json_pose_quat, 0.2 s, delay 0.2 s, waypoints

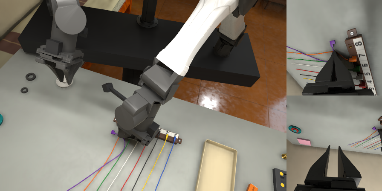R 343 -198 136, 58 -12 -81, 17 99 -3, 20. L 430 -31 15, 28 -16 -95, -82 47 -33, 0. Camera 675 -2 601, -56 4 -83, -10 99 11
{"right": {"position": [0.343, -0.198, 0.136], "rotation": [0.307, 0.075, 0.948, -0.039], "gripper": 0.020}, "left": {"position": [0.430, -0.031, 0.015], "rotation": [0.085, -0.497, 0.852, -0.142], "gripper": 0.000}}

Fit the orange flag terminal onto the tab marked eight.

{"right": {"position": [0.343, -0.199, 0.135], "rotation": [0.307, 0.076, 0.948, -0.039]}, "left": {"position": [0.429, -0.032, 0.015], "rotation": [0.085, -0.501, 0.849, -0.144]}}
